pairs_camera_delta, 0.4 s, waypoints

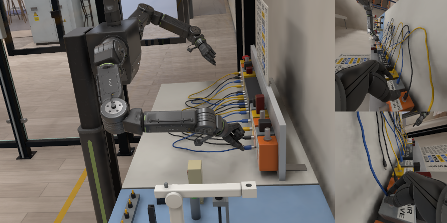R 258 123 1377, 69 71 13, 26 -41 87, 0, tips 12 29 106, 15 43 105, 5 38 53, -8 36 47, -18 35 43. L 249 -262 2110, 71 68 18, 11 -36 93, 19, tips 13 -18 105, 13 -62 106, 5 -36 62, -8 -34 56, -18 -32 50. Base. Camera 721, -10 -92 -38

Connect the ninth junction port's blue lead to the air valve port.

R: position x=+13 y=-4 z=+4 rotation rx=+1.5 ry=+13.8 rz=+5.3 thumb thumb_x=+2 thumb_y=+19 thumb_z=-7 index index_x=+1 index_y=-16 index_z=-7 middle middle_x=+0 middle_y=+0 middle_z=+1 ring ring_x=+0 ring_y=+0 ring_z=+0 little little_x=+0 little_y=+0 little_z=+1 | L: position x=+0 y=+0 z=+0 rotation rx=-0.1 ry=+0.0 rz=+0.0 grip=-1 thumb thumb_x=+0 thumb_y=+0 thumb_z=+0 index index_x=+0 index_y=+0 index_z=+0 middle middle_x=+0 middle_y=+0 middle_z=+0 ring ring_x=+0 ring_y=+0 ring_z=+0 little little_x=+0 little_y=+0 little_z=+0
